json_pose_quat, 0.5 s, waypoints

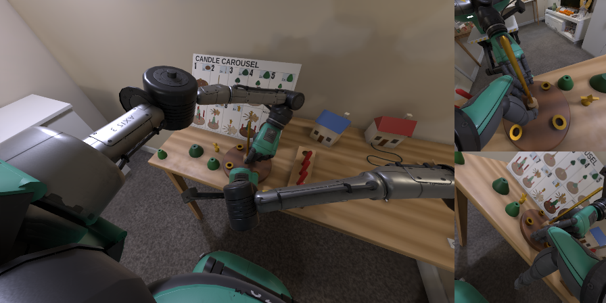R 331 106 30, 3 0 -100, 96 29 3, 96, tips 15 -12 123, 21 106 124, 4 107 125, -13 107 122, -28 104 102. L 463 115 49, -3 41 -91, 100 9 1, 15, tips 14 -27 124, 15 -68 126, 7 -45 63, -11 -43 56, -22 -42 52. Base. Head 23 42. Camera 137 32 473, 58 29 -76, 38 -92 -6
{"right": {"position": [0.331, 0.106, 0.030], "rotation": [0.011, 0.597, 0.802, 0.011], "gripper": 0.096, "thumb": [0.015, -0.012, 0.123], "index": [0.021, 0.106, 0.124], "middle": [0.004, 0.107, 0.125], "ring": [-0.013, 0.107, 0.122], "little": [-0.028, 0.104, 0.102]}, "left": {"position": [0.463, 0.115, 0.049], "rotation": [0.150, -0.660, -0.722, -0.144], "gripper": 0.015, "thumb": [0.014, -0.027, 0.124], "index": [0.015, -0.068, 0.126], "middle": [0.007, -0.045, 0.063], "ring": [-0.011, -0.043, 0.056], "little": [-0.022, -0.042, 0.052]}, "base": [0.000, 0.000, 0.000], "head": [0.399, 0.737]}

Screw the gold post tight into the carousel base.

{"right": {"position": [0.329, 0.105, 0.023], "rotation": [0.001, 0.598, 0.802, -0.003], "gripper": 0.088, "middle": [0.003, 0.098, 0.128]}, "left": {"position": [0.465, 0.117, 0.048], "rotation": [0.199, -0.217, -0.955, -0.047], "gripper": 0.020, "thumb": [0.014, -0.024, 0.124], "index": [0.015, -0.071, 0.125], "middle": [0.006, -0.043, 0.072], "ring": [-0.010, -0.040, 0.064], "little": [-0.021, -0.039, 0.058]}}
